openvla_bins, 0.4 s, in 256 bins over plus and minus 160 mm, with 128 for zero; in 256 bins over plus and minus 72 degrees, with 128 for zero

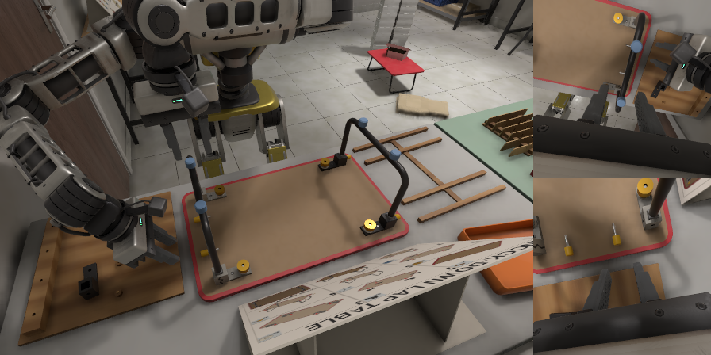R -193 145 584, 42 52 74, 33 68 -66, 34. L -127 -50 495, 2 69 72, -95 25 -21, 40. Base. Camera 591, -2 -69 -72

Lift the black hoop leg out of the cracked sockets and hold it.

128 128 128 128 128 128 79 122 157 152 128 128 128 93 128 128 128
